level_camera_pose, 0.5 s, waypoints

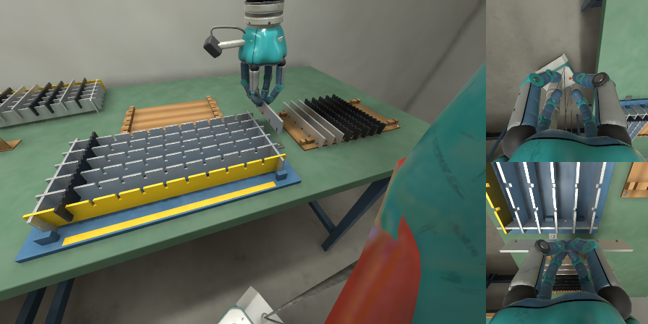R 38 161 358, 4 100 4, 44 -5 90, 3, tips 0 -7 122, 8 0 122, 0 9 122, -9 0 122. L -479 105 -123, 0 100 0, -85 0 53, 27, tips 0 20 123, 20 0 123, 0 -20 123, -20 0 123. Base. Head -44 44. Camera 270, 0 69 72, 100 0 0
R510540339504600504544495590003t500500500i500500500m500500500r500500500 L380526219500600500415500553027t500500500i500500500m500500500r500500500 B500500500 E500500

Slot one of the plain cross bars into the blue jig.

R466539318500600506544494590000t500516489i475500480m500474481r525500482 L380526219500600500415500553028m500501500r500500501
